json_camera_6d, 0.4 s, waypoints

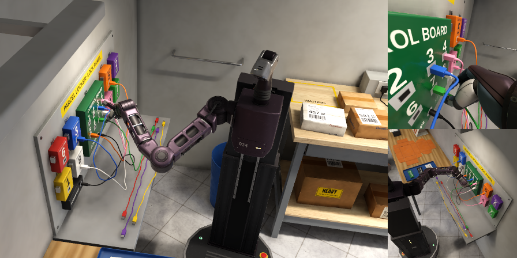R -381 -47 1784, -63 58 52, 11 -59 80, 9, tips 13 24 104, 13 55 105, 6 37 58, -9 34 54, -18 34 47. Base. Camera 2152, 8 -80 -59
{"arm": {"position": [-0.381, -0.047, 1.784], "rotation": [-0.772, -0.557, -0.307, 0.109, -0.592, 0.799], "gripper": 0.009, "thumb": [0.013, 0.024, 0.104], "index": [0.013, 0.055, 0.105], "middle": [0.006, 0.037, 0.058], "ring": [-0.009, 0.034, 0.054], "little": [-0.018, 0.034, 0.047]}, "base": [0.000, 0.000, 0.000]}

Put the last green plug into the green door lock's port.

{"arm": {"position": [-0.319, -0.086, 1.748], "rotation": [-0.772, -0.556, -0.307, 0.107, -0.591, 0.800], "gripper": 0.013, "thumb": [0.013, 0.022, 0.105], "index": [0.013, 0.057, 0.105], "middle": [0.005, 0.036, 0.062], "ring": [-0.009, 0.034, 0.055], "little": [-0.018, 0.034, 0.048]}, "base": [0.000, 0.001, -0.001]}
